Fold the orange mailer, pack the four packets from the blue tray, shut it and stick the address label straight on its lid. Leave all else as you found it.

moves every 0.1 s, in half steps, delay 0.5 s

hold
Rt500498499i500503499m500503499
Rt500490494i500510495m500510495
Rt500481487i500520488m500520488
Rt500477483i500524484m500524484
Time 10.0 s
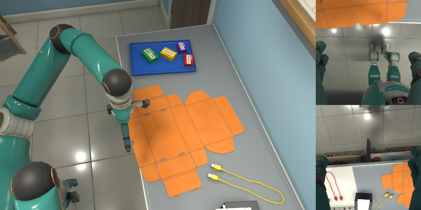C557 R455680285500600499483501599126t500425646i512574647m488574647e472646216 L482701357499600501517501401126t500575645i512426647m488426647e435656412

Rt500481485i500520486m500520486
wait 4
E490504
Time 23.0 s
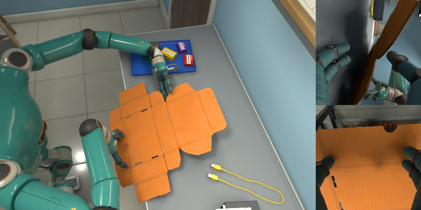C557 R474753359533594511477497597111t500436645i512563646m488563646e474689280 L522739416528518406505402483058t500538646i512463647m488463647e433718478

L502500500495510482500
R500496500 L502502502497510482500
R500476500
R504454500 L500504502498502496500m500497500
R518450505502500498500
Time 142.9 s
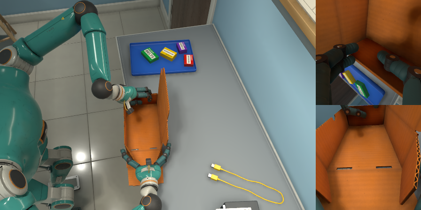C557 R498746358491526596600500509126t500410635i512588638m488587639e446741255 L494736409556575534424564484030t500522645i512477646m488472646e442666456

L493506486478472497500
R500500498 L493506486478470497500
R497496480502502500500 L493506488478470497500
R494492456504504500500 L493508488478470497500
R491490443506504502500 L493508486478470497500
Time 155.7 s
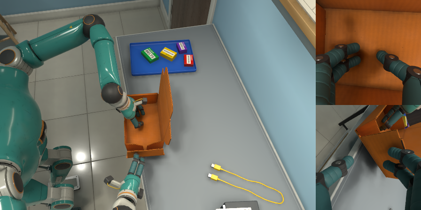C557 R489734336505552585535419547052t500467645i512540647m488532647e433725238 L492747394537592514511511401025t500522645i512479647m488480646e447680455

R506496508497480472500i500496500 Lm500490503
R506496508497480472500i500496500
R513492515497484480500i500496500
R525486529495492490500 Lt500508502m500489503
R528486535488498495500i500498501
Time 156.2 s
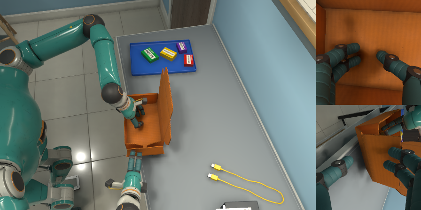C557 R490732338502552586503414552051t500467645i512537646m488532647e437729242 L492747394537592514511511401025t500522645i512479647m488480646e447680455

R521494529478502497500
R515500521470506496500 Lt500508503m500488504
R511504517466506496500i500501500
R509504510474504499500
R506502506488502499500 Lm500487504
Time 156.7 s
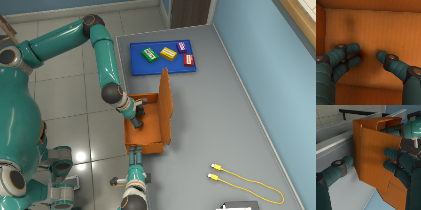C557 R494730343500556583483418555048t500467645i512532646m488532646e445727247 L492747394537592514511511401025t500522645i512479647m488480646e447680455

R504502502i500502500 Lm500487503
hold
Lm500486503
R504502506504500500500t500508500i500493500m500492500 Lt500509502
R505502516514500501500t500503500i500498500m500497500
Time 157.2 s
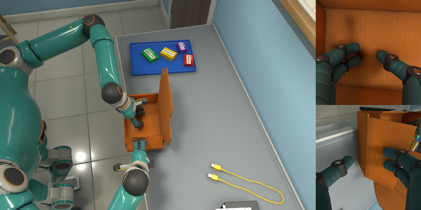C557 R496730346504573568484434573047t500467645i512531646m488532646e454717252 L492747394537592514511511401025t500521645i512479647m488480646e447680455

R507502524522498503500t500514497i500489498m500489498e494524502 L502526506
R507500526524496503500t500525490i500481494m500480494e496528506 Lm500486503
R504506530526496503500t500533485i500475491m500474491
R502518536532496504500t500526488i500478493m500478492
R502530536532496504500t500484508i500511506m500510505 Lm500486504
R502536532528496501500i500517508 Lt500510503
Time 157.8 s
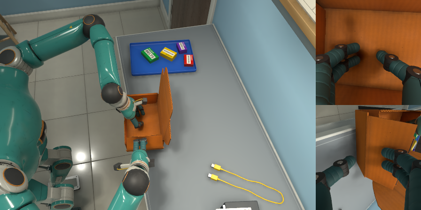C557 R496730348503569573484429568039t500472645i512527646m488528646e453721252 L492747394537592514511511401025t500521645i512479647m488479646e447680455

R503538522520498501500
R501542516t500485506i500515505
R499548514500500502500t500481508i500513505 Lt500510502
R499554514t500475510i500511504 Lm500489503
R497550514488500501500t500468512i500507502
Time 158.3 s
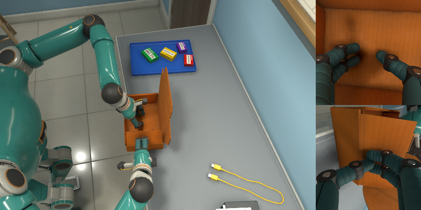C557 R497733357498547588483413546000t500492640i512508642m488511643e450736256 L492747394537592514511511401025t500521645i512479647m488479646e448680455

R497522516476502499500t500485504i500498500 Lm500492503
R495514516462504498500t500507498i500492498m500493498
R497512516458504498500t500514497i500488497m500491498 L500526506500502504500m500493503
R497514514456504498500t500514497 Lt500508502
R497520512456506498500 Lt500507502m500493502
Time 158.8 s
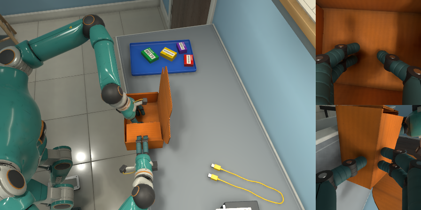C557 R497740359498540592484409539035t500477645i512531648m488526647e447741257 L492747394537592515512511401029t500522645i512479647m488475647e448680455

R497524514456506498500
R497530514454506500500 Lt500506502m500494502
R497536514454506500500
R497542516452506498500
R497548516452506498500 Lt500505501m500495502
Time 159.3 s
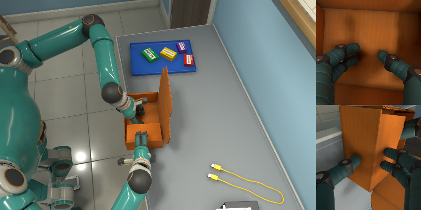C557 R496738360503564577483424563031t500481645i512531646m488526646e457727258 L492747394537592514511511401029t500524645i512479647m488476647e447680456

R499554514450506499500
R499560514450506499500i500496504
R508506500506500500500 L506504502500500502500t500504501m500495502
hold
R506510498506500498500 Lt500502500
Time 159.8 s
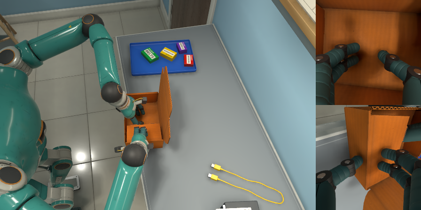C557 R496736361509584553485449584024t500482645i512526642m488521643e467716268 L492747395538591513511510401029t500524646i512479647m488477647e447680457

Ri500498501 Lt500501500
L502506500t500501499m500496501
Lt500500499m500496501
L502502500t500500499
L500496502t500500499m500497501
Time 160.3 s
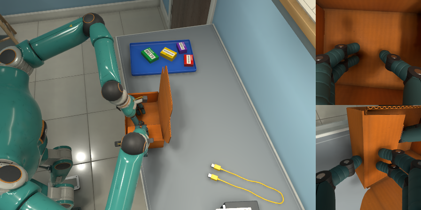C557 R497736361509587549486453587023t500481645i512523645m488520645e468715269 L492747395538592513511509401031t500525647i512479647m488477648e447680457

L501492510500498500500
L503494526502496502500m500500499
R500510504496500500500 L504504532504494504500t500500501m500503499
R499524510490500501500t500502500i500496500m500499501 L503520520t500499501m500504499
R501534512484500501500t500501500i500497500 L500524504
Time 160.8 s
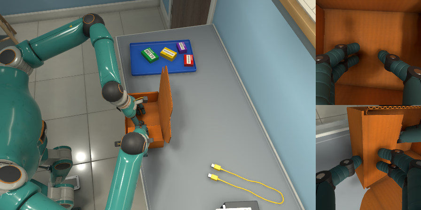C557 R497736361510587548486454587023t500481645i512523645m488520645e468715269 L492747395538592513511510401029t500524646i512479647m488477647e447680457

R499536514474502499500t500499500i500498500m500500501
R499538516466504498500i500499500 L500520502m500503499
R499534514464506498500i500500501m500501500 Lm500504499
R500530510464506496500m500499500 Lt500501500m500505499
R499530510464506496500t500508498i500497500m500497499
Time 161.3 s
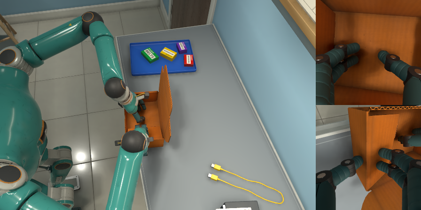C557 R497738362509589544486458589022t500483644i512524646m488520646e470715273 L493747400536592516514511402028t500523645i512479647m488476647e446680459

R500524508470504496500t500510497i500495498m500494498e516478547 Lm500506499
R502514504484502497500t500511497i500495498 Lt500501501
Rt500511497i500496499 L498518502m500506499
Lm500507499
R502506504i500498500
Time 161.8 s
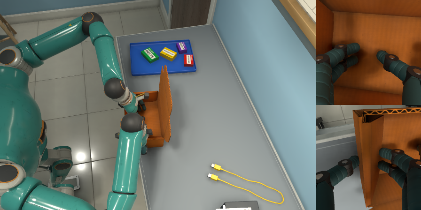C557 R496746364513598515488486598028t500478645i512525647m488522647e476711288 L493747400536592515514511402028t500522645i512479647m488476647e446681459

R502506506t500514496i500495499m500494499
R502506508498500500500e503488510 Lm500505500
Rt500516495i500494499m500493499e504482506
R502504504504500502500t500517494m500493498 Lt500502502
R502504498510498502500t500518494e493498474
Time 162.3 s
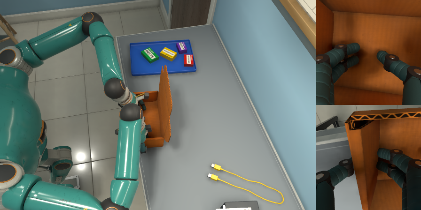C557 R496747364514599505490497599024t500480645i512521646m488520645e477709291 L493747400537592515514511402027t500522645i512479647m488478646e446680459

R502504496516498501500t500519493i500493498m500492497
R502504496514498501500i500492497m500491497
Rt500517493i500491497m500490497 Lt500502501
R502502502504500502500t500517493i500489496m500488496 Lm500503499
hold
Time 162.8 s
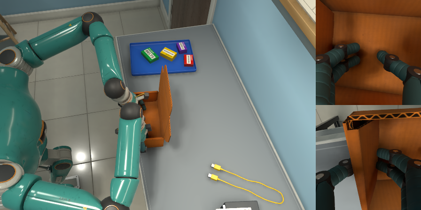C557 R496747364513599505489496599023t500480645i512521646m488519646e477706289 L493747400537592515514511402026t500522645i512479647m488479647e445680459

Rt500518492i500488496m500487495
Lt500503501m500501500
Rt500519491i500487495m500485494
Lt500504501
R502502504t500520491i500486495m500485494 Lm500500501
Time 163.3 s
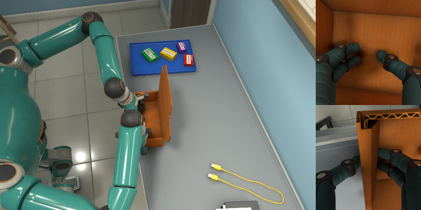C557 R496747363512598513488488599020t500483644i512521646m488520646e476707284 L493747400537592515514511402025t500522646i512479647m488480646e445680460

Lm500499500
Rt500521490i500488496m500486495 Lm500499501
Rt500521490i500489496 Lm500498501
Rt500523489i500487495m500485494 Lt500505502
Ri500487495m500485494 Lt500506502
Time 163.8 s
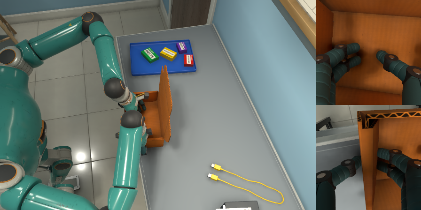C557 R496748363512598513488488599018t500484643i512519645m488518645e476707284 L493747400537592515514511402025t500522645i512479647m488481646e445680460

R502498504510500501500t500522488i500487495m500485494 Lm500499501
R502496504522498501500t500522489m500486495 Lt500507502
R502494504522496501500t500523488i500489496 Lt500508502
R502494504t500523487m500485493
Rt500523486i500487494m500483492 Lt500509503
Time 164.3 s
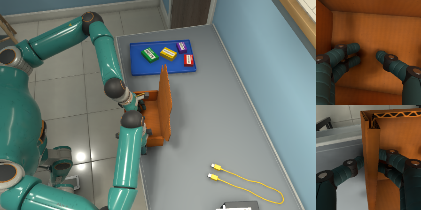C557 R496748363512598513488489599005t500490642i512512643m488511643e476708284 L493747400536592516514511402024t500520645i512479647m488479646e445680460

Rt500524486i500486494 Lt500510503
Ri500485493m500482491
Lt500511503
hold
R502496506494502498500t500519490i500490496m500486494 Lt500512503
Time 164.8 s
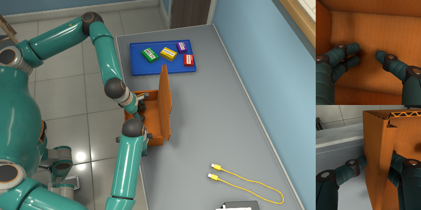C557 R496748363511596524487477596004t500491642i512512644m488511644e473710278 L493747400536592516514512402024t500520645i512479647m488478646e446680459

R502498506482504497500t500514494i500495498m500491496 Lm500500501
R502500506472506497500t500510496i500497499m500493497 Lt500513503
R502502504468506496500t500508497i500499500m500495498 Lt500513503
R502502502476504497500t500507497i500501500m500496498 Lt500513503
Rt500506498i500502501m500497499 Lt500513503m500498502
Rt500505498m500498499 Lt500513503
Rt500507498i500500501m500497500 Lt500514503
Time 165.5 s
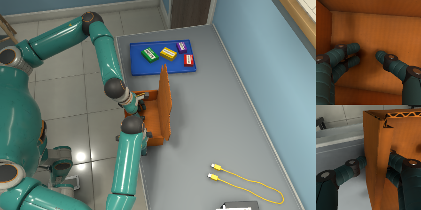C557 R496748363512598515488486598004t500490643i512512644m488511644e476707285 L493747401536592516514512402025t500520645i512479647m488479646e445680460

Rt500506498i500497499
Lm500498501
Rt500505498 Lt500513503i500499500m500497501
Rt500514494i500491497m500489496 L500510494498502502500t500522502i500491500m500487501
Rt500524486i500483492m500481491 L501496490492504502500t500530500i500485500m500479500
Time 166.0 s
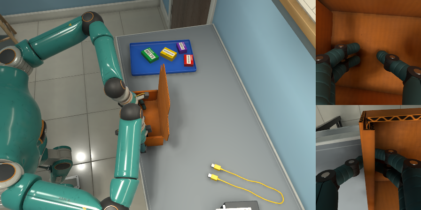C557 R496748363514599502490500599006t500490643i512514645m488512644e477706290 L493747401536592516514512402027t500523645i512479647m488479647e445680460

R514502503500496500500t500527484i500480491m500479490 L506492492492502500500t500529499i500487500m500481499
R534502506500490500500t500527483i500480490m500478489 L518494499496494500500t500514498m500493499
R544502506498488500500t500526484 L526498503500486500500t500493500m500501500
R548502506498486500500i500479490 L528500503500484500500t500486500m500503500
R536502506500490500500 L520500503500490500500t500487500
R516502501 L510500502
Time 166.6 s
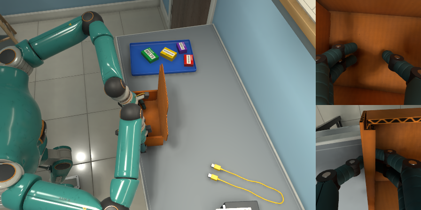C557 R497748363514599502489500599004t500491643i512512645m488512645e478706290 L493746399536593512513508401060t500544647i512469647m488466648e445680461

Lt500497500m500501500
R502502498 L500500500
L500508500
L500522500
L500524500
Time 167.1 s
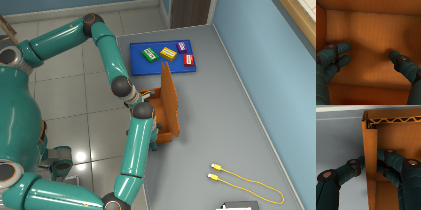C557 R506748365513599503479500598003t500492643i512512645m488512645e478705293 L499746400535593515523507403058t500539645i512464647m488463647e447681458

hold
Rt500520489i500484493m500481492 Lm500501500
Rt500519490i500485494m500483493
Rt500520489i500483493m500481492 Lm500502500
R500500502t500510495i500492497m500491496
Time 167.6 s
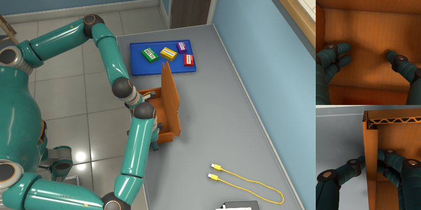C557 R506748365514599503479500598003t500492643i512512645m488512645e478705293 L499747400535592515522507403056t500537645i512464647m488463646e447682458

R500496508t500500499i500499500m500499500
R498494508t500499500i500502500m500501500 Lm500503501
Rt500499500i500503500m500503500
R496476504t500499499i500505500m500505500 Lm500504501
R490442501498500500500t500490500i500510501m500510501e504458506 Lt500501501
R488420499t500479500i500518501m500518501e502426504
R488416497498500500500t500473500i500519501m500519501e498416502 Lt500502501m500504501
R496428496504504504500t500483500e494438494 Le502504498
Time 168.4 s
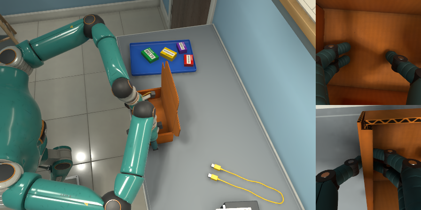C557 R506747365514599503479500598009t500487645i512514645m488513645e478705294 L499747400535592515522507403056t500537645i512464647m488463646e447682458

R506450494515512513500t500494500e495470488 Lm500504501
R516460493523516519500e495492480 Lm500504500
R516468491523518521500
R516464491523518521500m500501500
R518462493523518521500
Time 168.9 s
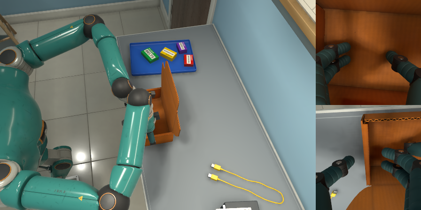C557 R503729365513599502481500598054t500462645i512533646m488533646e478689294 L499747400535592515522507403056t500537646i512464647m488464647e447682458

R516466493523516521500 Lt500501500
R516466493523516519500
R516466491523518519500
R516466493523518521500
R516466493523518521500
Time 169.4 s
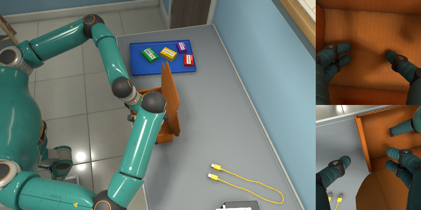C557 R507718364497597523499477597056t500463645i512536646m488536646e477688289 L499747400535592515522507403056t500537646i512464647m488464647e447682458

R516466493523516519500
R518468491523516519500
R520470491525518521500 Lm500505500
R532476494525518521500
R548486494523518519500e502508504
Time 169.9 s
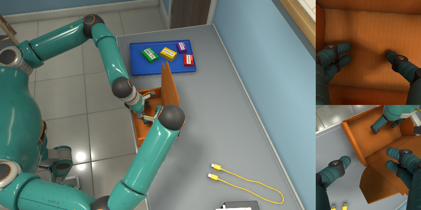C557 R510708362485588546522458588056t500463645i512536646m488536646e476689285 L499747400535592515522507403056t500537645i512464647m488464647e447682458

R562498503519514517500e509500526
R570508512515510513500
R553512515510508508500
R524508509
R506502502 Lt500500501
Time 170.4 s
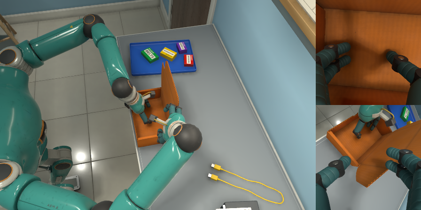C557 R518700361479571567544446571056t500463645i512536646m488536646e476692284 L499747400535592515522507403056t500537645i512464647m488464647e447682458

hold
hold
R499502518 L500520500
R493502550500500502500 L500522500
R488502572502498504500 L500524500m500506500
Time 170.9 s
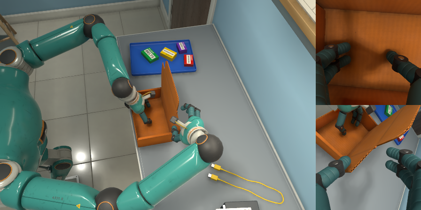C557 R528701363479564573552444564056t500463645i512536646m488536646e478691292 L499747400535592515522507403056t500537645i512464647m488464646e447682458

R490502576 Lt500501500
R491502554504498494500
R491504522511496481500 Lm500507500
R492506498515492473500
R492506492518492469500e493526448
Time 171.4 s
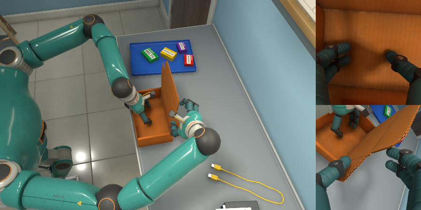C557 R527701372477564574552444564056t500463645i512536646m488536646e479692297 L499747400536592515522507403056t500537646i512464647m488463646e447682458

R492506496516492469500
R490506496515490471500
R490506496515490471500 Lm500508501
R492502496514492469500
R492500496512492467500i500498500
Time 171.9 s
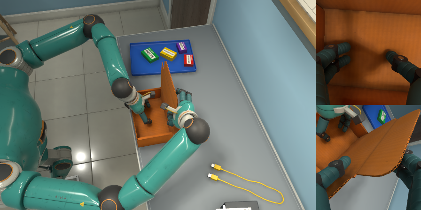C557 R524702379485560579537430560056t500463645i512536646m488536646e478697292 L499747400536592515522507403056t500537645i512464647m488463646e447682458

R494500498510492466500t500500501
R496502496510492464500i500497500
R496504496510492464500e487518471
R494508496510490464500 Lm500507500
R494510496510488462500i500496499
